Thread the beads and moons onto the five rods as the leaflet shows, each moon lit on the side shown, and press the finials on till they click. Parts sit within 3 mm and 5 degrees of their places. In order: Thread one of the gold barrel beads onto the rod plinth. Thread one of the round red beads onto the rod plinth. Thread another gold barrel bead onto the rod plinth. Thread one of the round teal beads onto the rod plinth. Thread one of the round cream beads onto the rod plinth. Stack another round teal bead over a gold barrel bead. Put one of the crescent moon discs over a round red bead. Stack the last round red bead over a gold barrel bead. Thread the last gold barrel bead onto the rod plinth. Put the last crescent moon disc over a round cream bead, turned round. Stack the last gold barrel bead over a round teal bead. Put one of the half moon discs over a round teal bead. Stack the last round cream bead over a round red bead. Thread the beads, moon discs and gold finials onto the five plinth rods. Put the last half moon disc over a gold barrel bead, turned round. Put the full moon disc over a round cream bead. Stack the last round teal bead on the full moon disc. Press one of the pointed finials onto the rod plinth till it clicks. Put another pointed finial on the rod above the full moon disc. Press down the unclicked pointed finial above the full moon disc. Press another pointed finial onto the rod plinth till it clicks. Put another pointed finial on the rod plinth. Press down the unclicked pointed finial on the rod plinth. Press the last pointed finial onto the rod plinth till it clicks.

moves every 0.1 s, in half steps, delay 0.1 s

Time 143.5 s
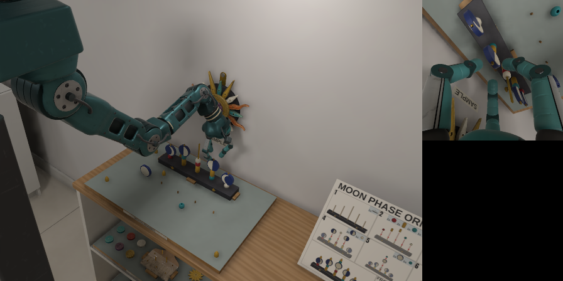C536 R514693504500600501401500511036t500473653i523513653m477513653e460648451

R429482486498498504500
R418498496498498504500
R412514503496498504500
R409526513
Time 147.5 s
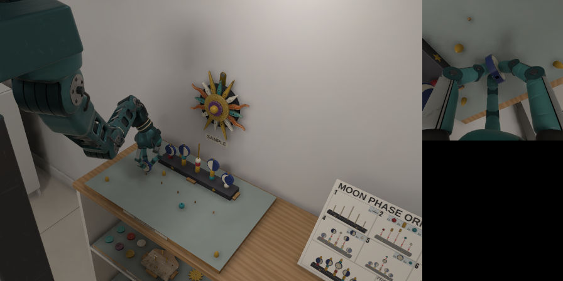C536 R454719513495600493400495507012t500488651i516509652m490506651e434653453

R538442500502500500500
R560432499m507496496
R572428498502500498500
R576428498504500498500m506497497
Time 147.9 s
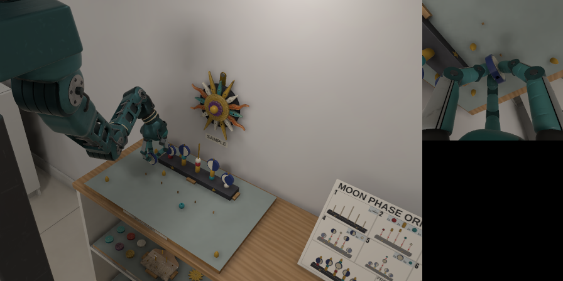C536 R464706513495600494400495507011t500489651i516509652m491505650e438653453

R576430496504500498500i491495495m505497497
R578430496502500496500t500503498
R578432498502500496500
R582438500502502496500
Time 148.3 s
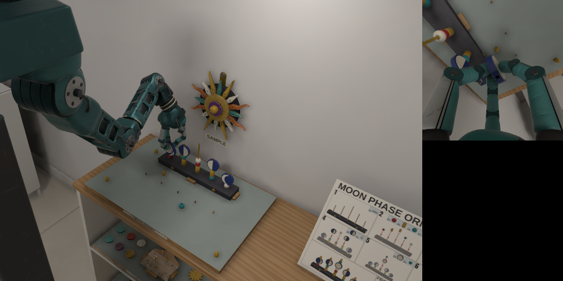C536 R480691512497600497400497507010t500489650i516509652m491505650e446649455

R588448505502500496500t500504498i490494495
R588460509502500496500t500505498i488493494m507496496
R572480508
R552496507502500498500
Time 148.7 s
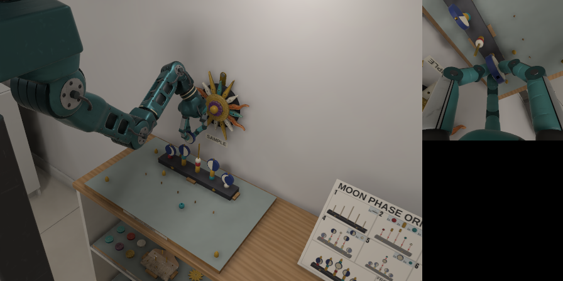C536 R499681514499600499400499508010t500489650i516509652m491505650e456642459

R528502505i487493494m507496496
R508500502502500498500i489493495m506497497
Rt500504498
Rt500503498i489494495m505497497
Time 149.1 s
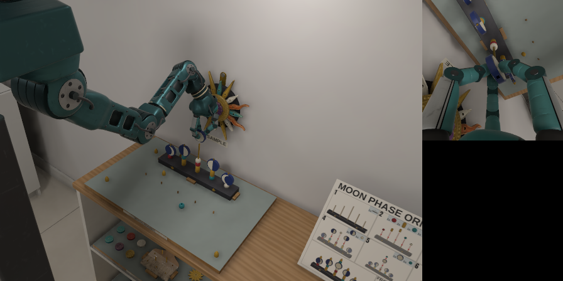C536 R504681515499600500400499508009t500490650i517510652m491505650e457641460

Rt500503499i490494495
R500506500t500502499m504498498
R500510502500502498500
R498512502
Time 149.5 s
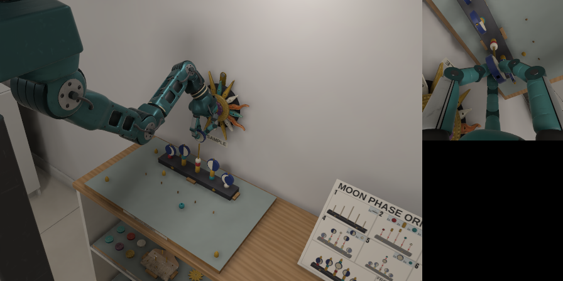C536 R504682515500600500400500508010t500490650i517510652m492505650e457641459

R498510502
R500510500
R500512500i491495496
R500512500
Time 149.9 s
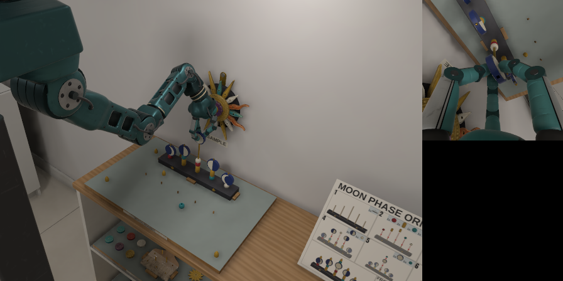C536 R504684515501600500400501508010t500490650i517510652m491505650e457642459

R500510500
hold
hold
hold
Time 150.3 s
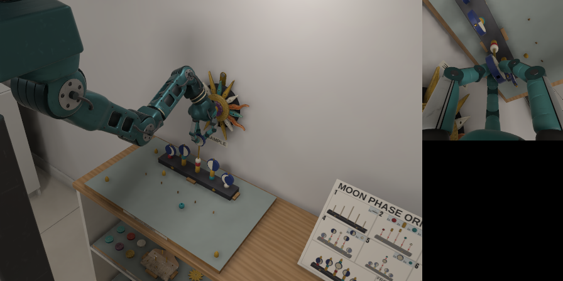C536 R504686515500600500400500508010t500490650i517510652m491505650e457642459

R500514500
R500530500
R500548500
R502558502
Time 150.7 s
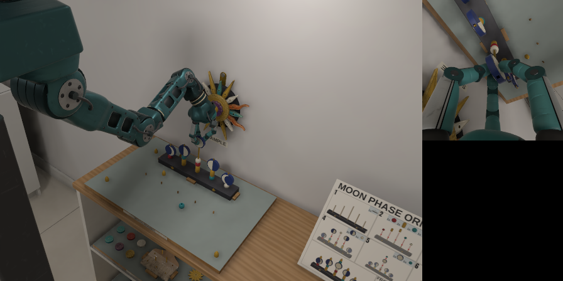C536 R504689515501600500400501508010t500489650i517510652m491505650e456643459

R500556500i490494496
R500546500t500504498i489494495m506497497
R500530500t500505498i487493494m507496496
R500514500t500503498i490494495m505497497
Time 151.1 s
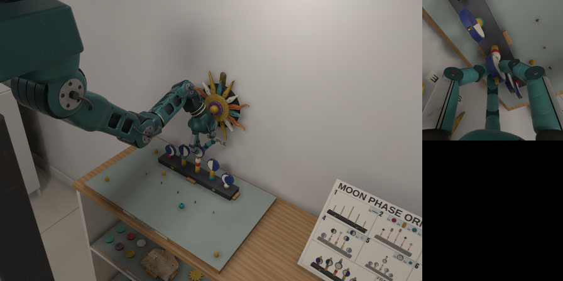C536 R504701515500600499400500508010t500489650i516510652m492505650e456643458

R500506500t500499500i493496497m500500499
Rt500492501i500500499m493504501
Rt500487502i504502500m488507502
R500500500t500487502i505503500m488507503
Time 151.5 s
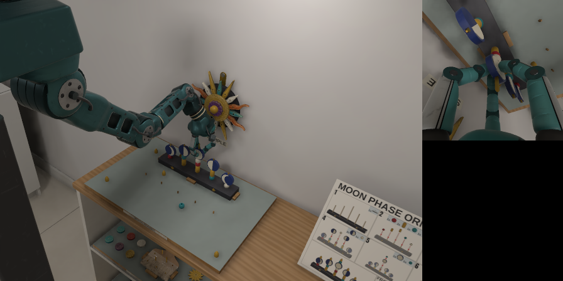C536 R504702515501600500400501508015t500485651i517510652m488507650e456643458

Rm491505502
Rt500498500m497502501
hold
hold
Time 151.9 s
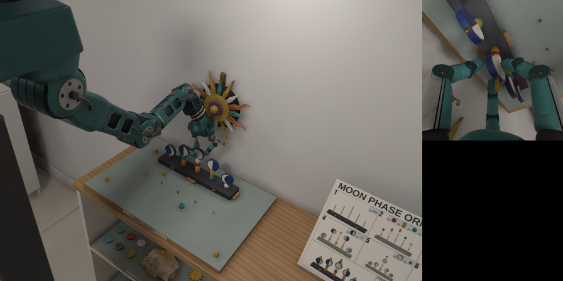C536 R504702515501600500400501508033t500475652i522512652m479512653e456643458

hold
R500482500i499500500
R500466500
R500456500
R496456496m501500500
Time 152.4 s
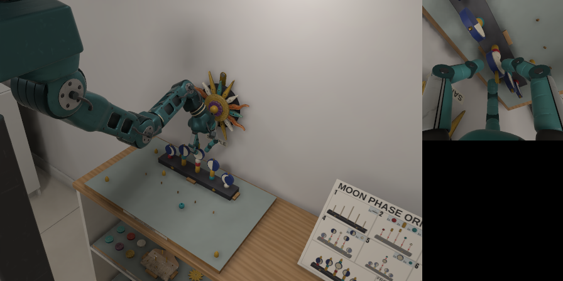C536 R504698515501600500400501508032t500476652i521512652m479512653e456643458

R487458481500498500500t500503499i496498498m505497498
R476468461t500501500i499500500m501499500
R465496434500496500500t500502500i497498499m504498499
R462524414500494500500t500505498i493496497m507496497
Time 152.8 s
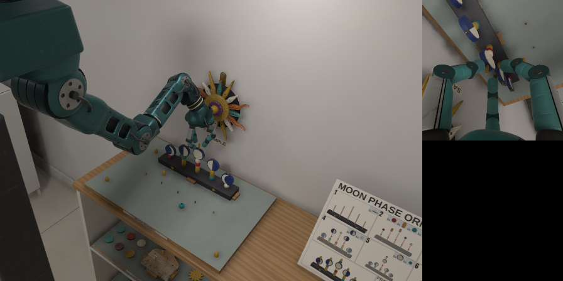C536 R499691507501600501400501507028t500477652i519511652m481511652e453650451

R467546404500494502500t500500501i501501501m499501501
R475554405498494502500t500498501
R483558407498494500500m495503502
R487562411498494500500
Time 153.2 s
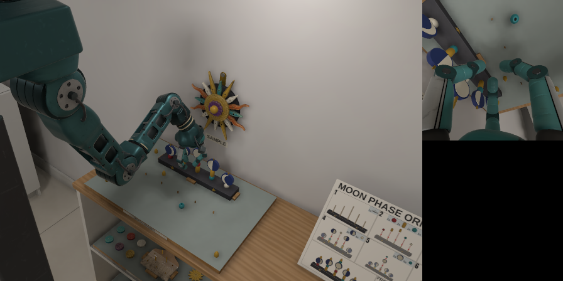C536 R494701487501600500400501502029t500477652i520511652m481511653e445663432

R486570417500494500500
R486574429500496500500
R489568451500498500500
R493556476500498500500
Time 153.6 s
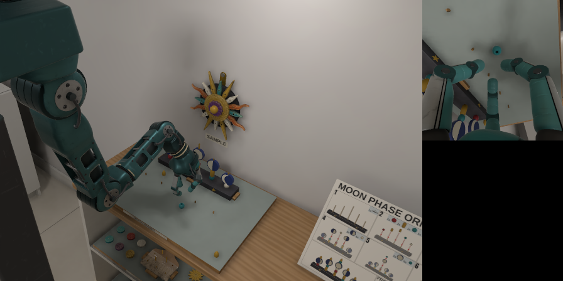C536 R491716472501600500400501499030t500477653i520512653m480512653e438668417

R497534490
hold
hold
hold
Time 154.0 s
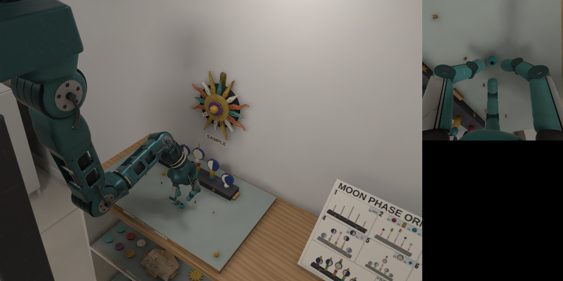C536 R491720471501600500400501498030t500477653i520512653m480512653e437668415

R502512500
R504526502
R502534502
R502536502498500502500t500503500i497499500m503498500
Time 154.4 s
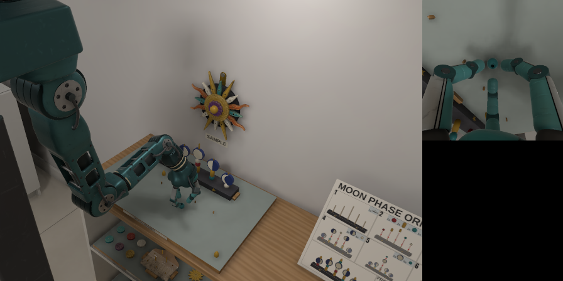C536 R491724471500600500400500498030t500477653i520512653m480512653e437668416

R500528500t500505500i496497500m505497500
R500516500t500505500
Rt500505500i495497500m505497500
R500502500t500503500i498499500m502499500
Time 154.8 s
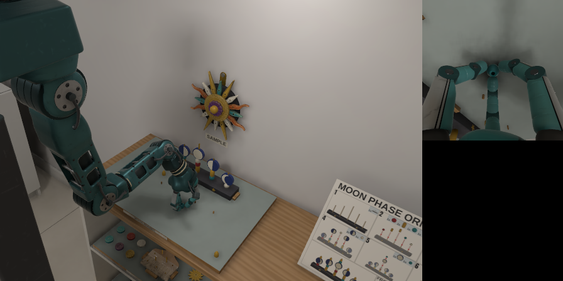C536 R491729471500600499400500498019t500482653i516509653m485509653e437668416

Rt500504498i495497497m505497497
Rt500508496i489494494m511494494
R500496500t500512494i484491491m516491491
R500480502
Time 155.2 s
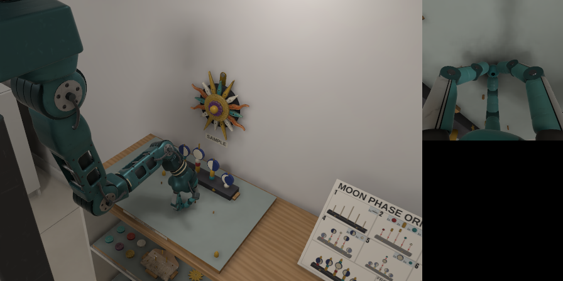C536 R491729471500600499400500498014t500485652i514508652m487507652e437668416

R502460508
R509440528
R515428549
R519424563500500500500
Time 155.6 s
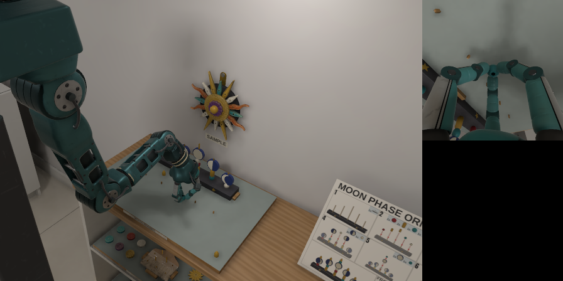C536 R493717477500600500400500498014t500485652i514508652m487507651e440667421

R520426567
R520426569500500500500
R520424567
R518426567
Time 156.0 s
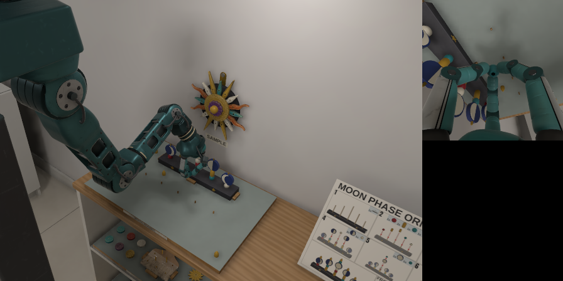C536 R496703490500600500400500498014t500485652i514508652m487507651e446662432

R520430571
R522438577
R522448577502500500500
R519464565
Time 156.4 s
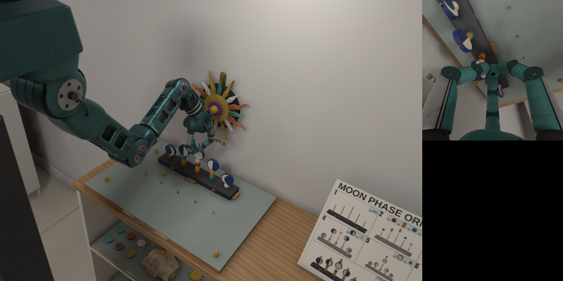C536 R501688507500600500400500498014t500485652i514508652m487507651e454650451

R514478547
R507490524
hold
R500500500
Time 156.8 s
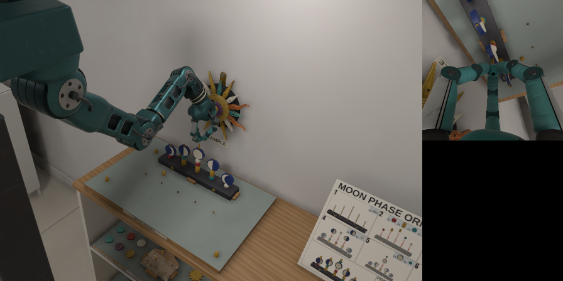C536 R503685514500600500400500498014t500485652i514508652m487507651e456644457

hold
hold
R500504500
R500510502500500498500
R500512502
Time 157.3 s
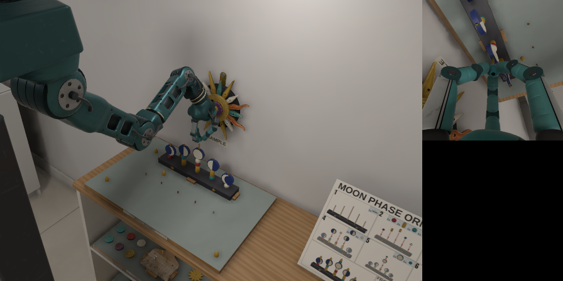C536 R503685514500600500400500498014t500485652i514508652m487507651e456645457

R500512500
R500512500
R500512500
R500510500
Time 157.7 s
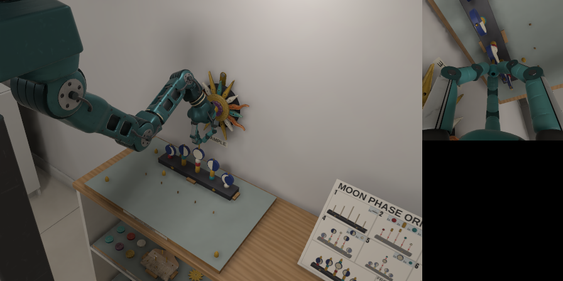C536 R503688514501600500400501498014t500485652i514508652m487507651e456645456

R500510500
hold
hold
R500500500
